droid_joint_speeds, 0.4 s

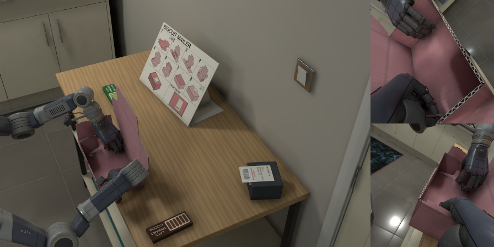R joints 17 61 -31 56 70 -106 -62, 543 -122 842, -17 2 -98, 3 100 1, 52, tips 15 13 124, 21 80 125, 4 80 125, -12 80 121, -28 82 110. L joints 19 60 -41 67 56 -88 -55, 603 118 837, 17 18 -97, -23 96 13, 11, tips 15 -30 126, 20 -41 113, 4 -71 124, -12 -73 122, -28 -74 109. Torso joints 460. Base. Camera 299 -1198 2092, 33 68 -65, 90 -44 0

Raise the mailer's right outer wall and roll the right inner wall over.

[0.03, 0.05, -0.07, 0.00, 0.09, 0.00, 0.03, 0.36, 0.000, -0.012, 0.000, 0.000, 0.011, 0.001, 0.000, 0.011, 0.000, 0.000, 0.011, 0.000, 0.000, 0.010, 0.000, 0.00, 0.00, 0.00, 0.00, 0.00, 0.00, 0.00, 1.00, 0.000, 0.000, 0.000, 0.000, 0.000, 0.000, 0.000, 0.000, 0.000, 0.000, 0.000, 0.000, 0.000, 0.000, 0.000, 0.000, 0.000, 0.000, 0.000]
